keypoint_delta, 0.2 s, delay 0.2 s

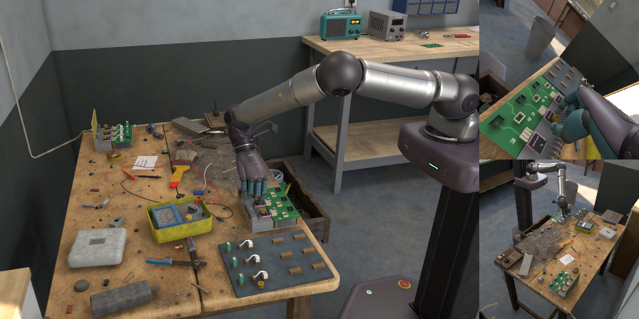R 44 654 1033, 0 100 0, 36 0 -93, 9, tips 14 30 124, 18 63 126, 7 45 70, -10 41 62, -22 41 55. Base. Camera 714, 0 46 89, 100 1 0

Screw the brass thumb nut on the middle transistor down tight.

R500500500504500491497500508t493511499i507489498m500500500r500500499l500500500 B500500500
